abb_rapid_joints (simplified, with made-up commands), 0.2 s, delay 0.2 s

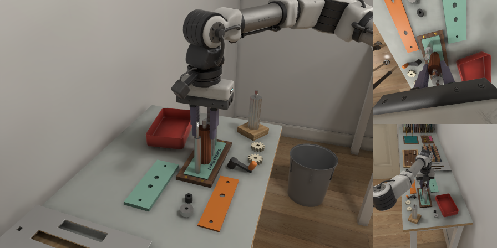R joints 27 106 -89 96 -75 89 -31, 729 194 91, 0 0 -100, 99 16 0, 29. Torso joints 533. Base. Camera 449 726 451, 46 -74 -49, -86 -51 -2
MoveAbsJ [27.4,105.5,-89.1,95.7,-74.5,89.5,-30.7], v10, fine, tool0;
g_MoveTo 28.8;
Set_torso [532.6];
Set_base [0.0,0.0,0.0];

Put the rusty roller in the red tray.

MoveAbsJ [24.0,105.8,-88.9,87.4,-74.1,91.4,-35.6], v200, fine, tool0;
g_MoveTo 0.0;
Set_base [0.0,-0.1,0.0];
